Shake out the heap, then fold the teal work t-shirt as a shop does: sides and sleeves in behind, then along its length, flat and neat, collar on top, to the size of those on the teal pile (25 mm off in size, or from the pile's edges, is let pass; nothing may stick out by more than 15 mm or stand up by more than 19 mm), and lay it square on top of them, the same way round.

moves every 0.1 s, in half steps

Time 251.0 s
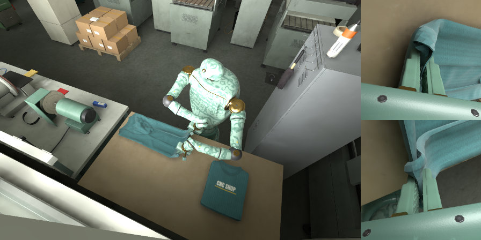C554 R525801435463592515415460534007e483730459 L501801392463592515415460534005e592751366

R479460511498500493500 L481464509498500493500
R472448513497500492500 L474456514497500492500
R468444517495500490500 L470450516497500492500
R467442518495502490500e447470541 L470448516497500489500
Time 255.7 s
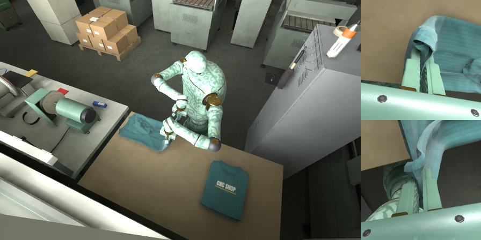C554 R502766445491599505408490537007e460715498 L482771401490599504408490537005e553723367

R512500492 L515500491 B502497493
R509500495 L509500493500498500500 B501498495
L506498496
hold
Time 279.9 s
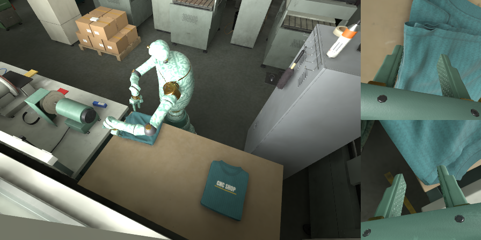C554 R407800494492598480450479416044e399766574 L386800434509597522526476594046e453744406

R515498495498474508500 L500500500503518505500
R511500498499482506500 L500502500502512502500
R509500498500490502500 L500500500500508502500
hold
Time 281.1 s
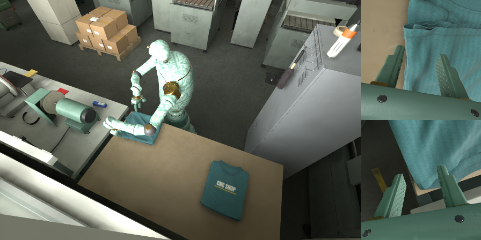C554 R408800494491597478465476409044e400767575 L386800434509597522535476591045e452744406

R474502509500490500500 L498506502500490500500
R472502508500490500500 L498508502500490500500
R472504506500490500500 L498506502500490500500
R476502505500492500500 L498504502500492500500
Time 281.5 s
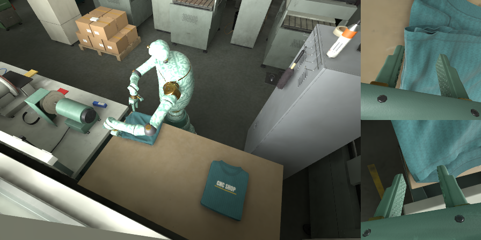C554 R402801495493597477472476407044e400767577 L385802434507597523528476593045e453745406

R485500505 L498504500
R493500503500498500500 L500502500500498500500
hold
hold
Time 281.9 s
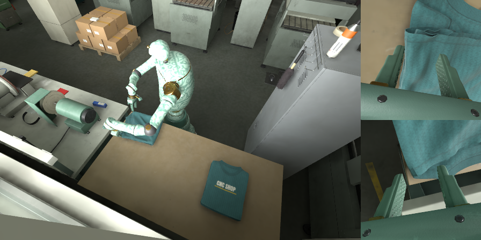C554 R400801495494597477474476406044e399767578 L384802434507597523526476593045e453745406

R502504500 L500502500
R502510500500500500503 L500508500500500500503
R502520500 L502518500500498500500
R504528501500498500500 L502526498
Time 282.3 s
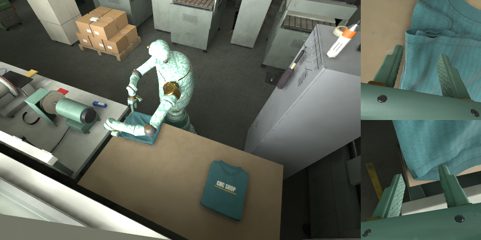C554 R400803495494597477474476406047e400768578 L384805434507597523525476594048e453746407

R504534501 L502532498
R504536501500498500500e520526502 L502534500498498502500
R502538500 L502534500
R502538500 L502534500500500500500
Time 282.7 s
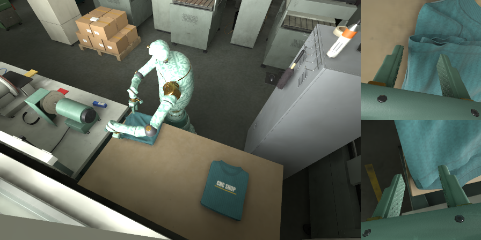C554 R400812495494597477475477406047e404773579 L385812434506597523525477594048e453750408

R502534500 L500534500
R500532502 L500530500
R500522500 L502520500
R502512500 L502510500
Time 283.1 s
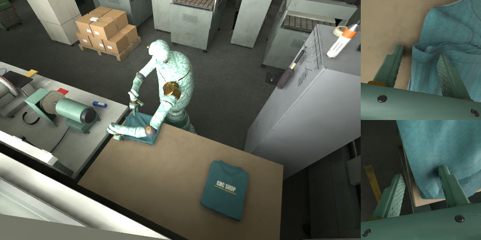C554 R401818495494597477475477406047e407776580 L385819434506597523525476594048e453753409

L500504500
R500502500
hold
R500500500
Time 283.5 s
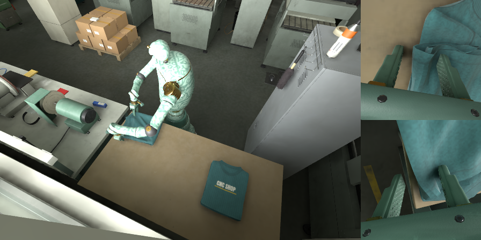C554 R401819495494597477475476406047e407776580 L385819434506597523525476594047e453753410

R500498500500500500495 L502502500500500500495
R500500498498500502500 L502502502502500498500
R499500496495500503491 L501502504506500499495
R499500496493500503500 L503502507509500498500
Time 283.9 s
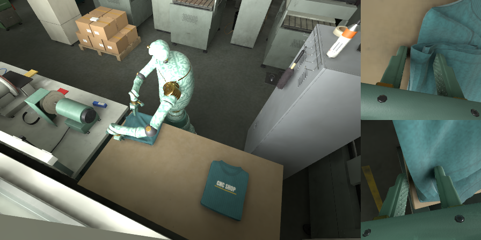C554 R400819495493597475476474407037e407777580 L385819434506597525524475594037e453753410

R499500496491500502495 L503500507509500498494
R499500496489500502500 L502502509511500498500
R498500498489500502495 L502500509513500497495
R499500496487500503500 L502502509513502497500
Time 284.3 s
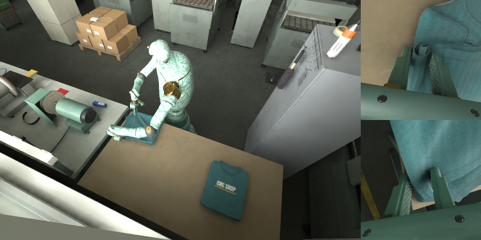C554 R400819494492595469476468408027e408778583 L385819436508595531524468592027e452754410

R499502494485500505493 L501502506515500497494
R498502491483500504500 L503502507519500496500
R498502491480500506495 L501502504522500495495
R500504492474500507500 L501502506526500493500
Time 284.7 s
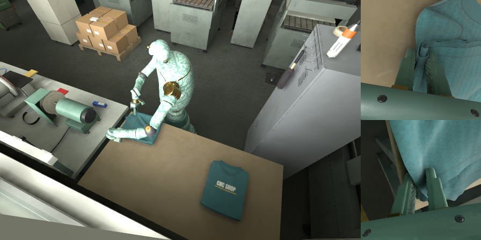C554 R400819493488589457477455413016e411781588 L385819437511589544523454586016e451755412

R499504494470500508494 L502502509528500494494
R499504494480500506500 L502504509519500496500
R497504493493500503497 L503504507507500497497
R498504491 L503502505
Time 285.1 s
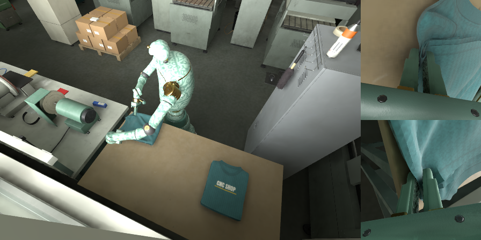C554 R400818492485582445479443421008e414784594 L386819438514582556521442579008e449757414

R497502493 L503500507
R497500493 L503502507
R499500494 L503502507
hold
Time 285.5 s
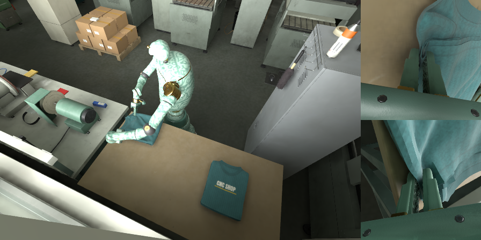C554 R399818490485582444479442421008e414784593 L386818439514582556521442579008e449757414

hold
hold
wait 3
R500498500 L502498500
R500492500500500502500 L502492498500500502500
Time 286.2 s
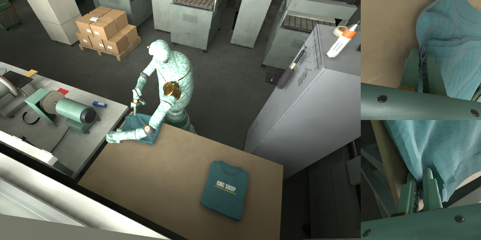C554 R399818490485582444479442421008e414784592 L386818440514582556521442579008e449757414

R502482500499500506500 L500484498503500505500
R502476500498500508500 L502476498505500505500
R502472500498500508500 L502470498505500505500e514500491
R504470501498500508500 L501470496505500507500e516504493
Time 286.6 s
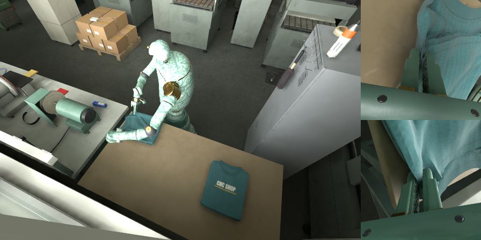C554 R399814490482580443482441422007e413783593 L386814439512580558523441577007e452756411

R504472501498500508500 L501470496505500507500e514500491
R502474500498500508500 L502472498505500505500
R502480500499500506500 L502480500505500505500
R502486500 L500486500
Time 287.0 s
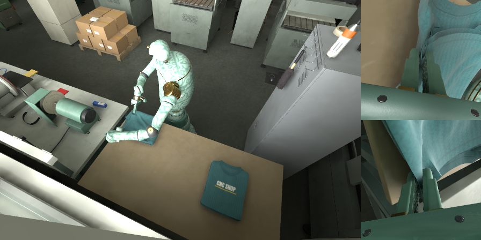C554 R400808490477579443485439422007e413783593 L387808439508579561526439575007e455756409

R502494498500500502500 Le502506502
R500498500
hold
hold
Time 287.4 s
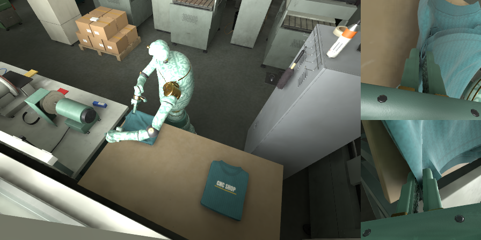C554 R400807490476578442486439422007e413783592 L386807439508578562526439575007e455756410

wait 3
R502498500500498502500 L502496500502500502500
R500494500501498504500 L502494500
R500488500501500506500 L500490498503500505500
R500484500500500508500 L498484498504500509500
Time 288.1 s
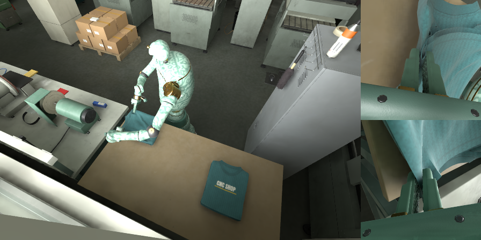C554 R400806490475578443488439422007e412783592 L387807439506578562527438574007e456756409

R500480500501498513500 L500480498505500513500e520508494
R498474500502498517500 L500474498507500516500e524512495
R498468500502498521500 L500470498508500518500e526514495
R498466500501496523500 L500466498508498518500e528516496
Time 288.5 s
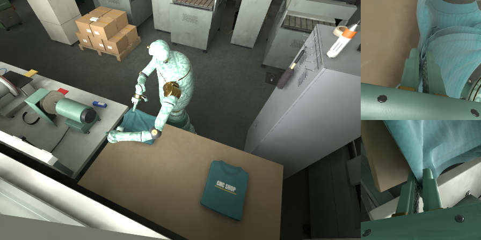C554 R399801490466575443497439421007e412782591 L386801438497575566535438571007e461758408

R496466499501496523500 L500464498508498520500e527518498
R496464501501496523500 L500464498510500521500e526518502
R496464501501496523500 L500466498510500521500e523520505
R496464501501496523500 L502466498510498521500e523522507
